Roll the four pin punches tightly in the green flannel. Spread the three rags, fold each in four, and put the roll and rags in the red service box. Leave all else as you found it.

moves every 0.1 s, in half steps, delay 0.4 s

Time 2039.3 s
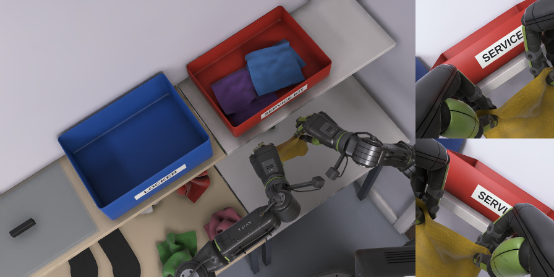C567 R528884408457587524440452564000t515537625i523551626m504554625r487547622l473549609e613911393 L508884395497587550533548419000t516464625i522449626m503450626r487453622l473451609e456874308

R506436506507500504500 L505438503507500504500e510472510
R505432503509500505500 L504432505507500504500e509464508
R505442503507500504500 L504444505507500504500
R503456502504500505500 L503456502505500503500
R502470501 L503468499503500502500
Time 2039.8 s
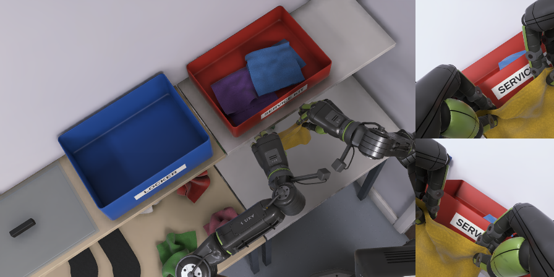C567 R529869410454584529442447562000t515537625i523551626m504554625r487547622l473549609e609901398 L509868397494583555531554422000t516464625i522449626m503450626r487453622l473451609e458865311

R502486501502500501500 L501486498
R501494498
hold
hold
hold
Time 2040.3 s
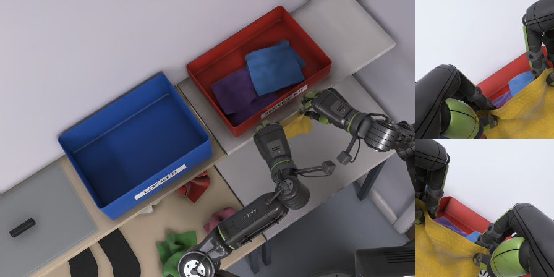C567 R530854412450580533444441559000t515537625i523551626m504554625r487547622l473549609e606892401 L510853399491580559529559425000t516464625i522449626m503450626r487453622l473451609e461857312

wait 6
B505500500
B516500500
B527500500
L491504509 B534500500
B534500500
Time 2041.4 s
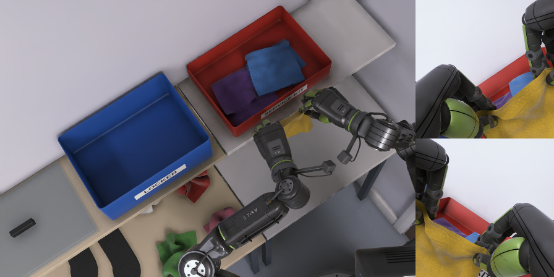C567 R530853412450580534444441558000t515537625i523551626m504554625r487547622l473549609e606892401 L510853399491580559529559425000t516464625i522449626m503450626r487453622l473451609e461857313

B527500500
B514500500
hold
hold
hold
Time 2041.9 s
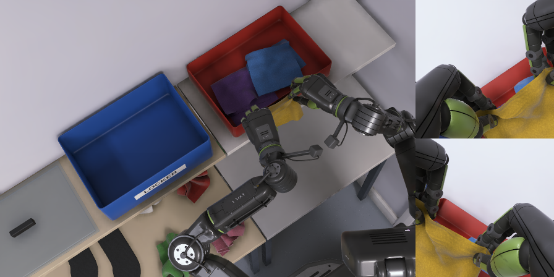C567 R524853422450580534444441558000t515537625i523551626m504554625r487547622l473549609e598892412 L503853409491580559529559425000t516464625i522449626m503450626r487453622l473451609e453858324

hold
hold
R493504508
hold
hold
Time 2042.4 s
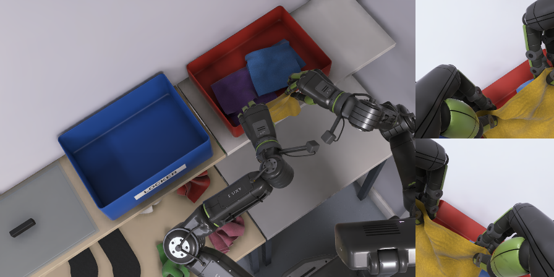C567 R522852425450579534445440558000t515537625i523551626m504554625r487547622l473549609e597892415 L501852411490579560529560425000t516464625i522449626m503450626r487453622l473451609e451857327

hold
hold
hold
R497500501 L497500501
hold
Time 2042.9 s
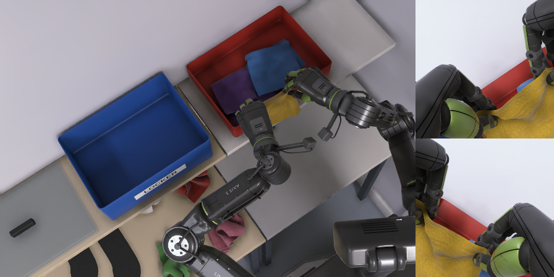C567 R520854427450580533444441558000t515537625i523551626m504554625r487547622l473549609e596892415 L500853414491580559529559425000t516464625i522449626m503450626r487453622l473451609e451857327

R497498501498500499500 L497498501498500499500
R496496507495500497500 L496498507495500497500
R491496516491500495500 L491496516491500495500
R485498523490500494500 L486496524491500492500
R483500527491500492500 L482498529491500492500
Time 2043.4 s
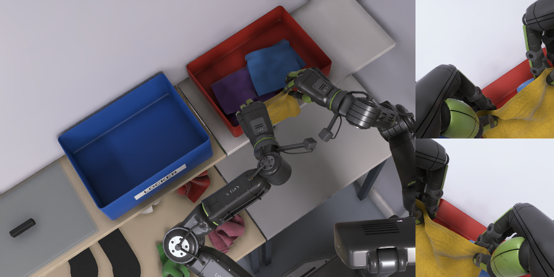C567 R521854427450580534444441558000t515537625i523551626m504554625r487547622l473549609e596892415 L500853414491580559529559425000t516464625i522449626m503450626r487453622l473451609e451858327

R483500527491500492500 L482502529490500494500
R483502527490500494500 L483504527490500494500
R484504525491500495500 L484504525492500493500
R484506525493500496500 L485506523494500494500
R484506525495502497500 L483508522493500496500
